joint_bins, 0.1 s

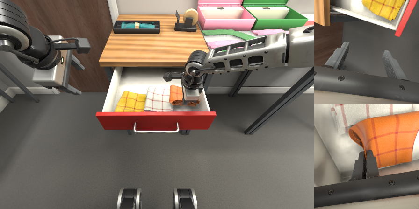R joints 93 25 -121 88 -93 57 -25, 489 -118 714, 12 0 -99, 99 1 12, 4. L joints 122 61 -122 128 -104 68 -21, 430 238 891, 43 0 -90, -90 -1 -43, 70. Torso joints 306. Base. Head 0 52. Camera 115 0 1172, 62 0 -79, 0 -100 0

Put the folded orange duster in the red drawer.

128 128 128 128 130 130 127 103 128 128 128 128 128 128 128 162 128 128 128 128 128 128
